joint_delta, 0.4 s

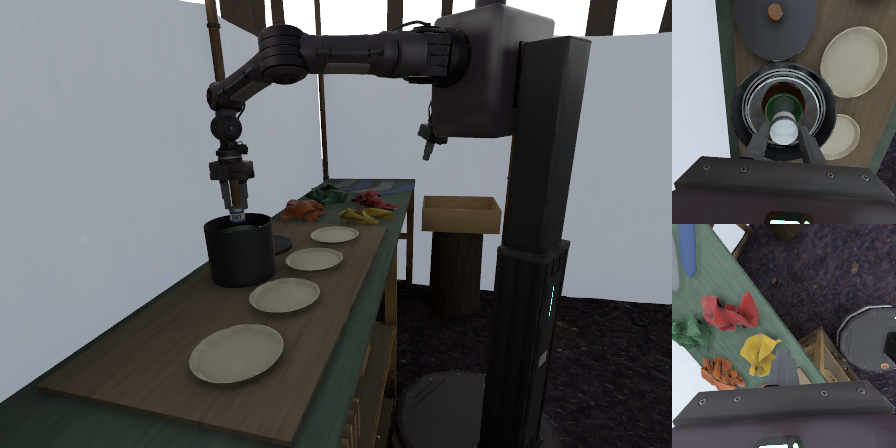R joints 115 74 -124 126 -66 -14 48, 437 -297 1066, 31 0 -95, -95 -1 -31, 0. L joints 95 67 -110 71 -77 7 39, 487 508 1023, -1 1 -100, -83 -56 0, 41. Torso joints 865. Base. Camera -447 923 1266, 73 -61 -30, -65 -76 -4

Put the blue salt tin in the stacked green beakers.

R500501500501500500500500 L408460493454585498507497 B500500500
